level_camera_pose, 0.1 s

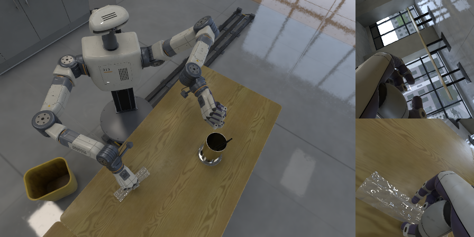R -139 1082 272, 0 100 -1, 74 0 -68, 23, tips 15 20 125, 15 71 126, 6 44 75, -10 40 66, -21 39 60. L 241 707 421, 91 31 -26, 27 1 96, 11, tips 17 -28 106, 18 -66 108, 7 -43 74, -10 -41 66, -21 -39 59. Base. Camera 1858, 7 86 51, 100 -8 0
R465771318500600499574500432023t500500500i500500500m500500500r500500500l500500500 L560677355591531474527501596011t500500500i500500500m500500500r500500500l500500500 B500500500

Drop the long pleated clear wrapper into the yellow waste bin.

R465771318500600500574500432015t500505500i500494500r500500499l500500499 Li501500500m500500499
